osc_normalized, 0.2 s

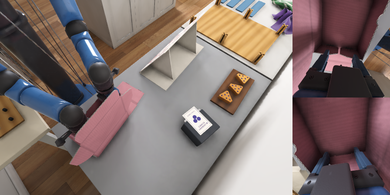R 499 -158 28, 0 -9 -100, 100 5 0, 80. L 488 24 81, -1 0 -100, -100 -4 1, 75. Base. Camera 814 -146 748, -27 38 -89, 81 59 0

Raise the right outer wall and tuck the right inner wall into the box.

[-0.001, 0.001, -0.078, -0.007, 0.002, 0.000, -0.70, 0.000, 0.000, 0.000, 0.000, 0.000, 0.000, -0.61, 0.000, 0.000, 0.000]
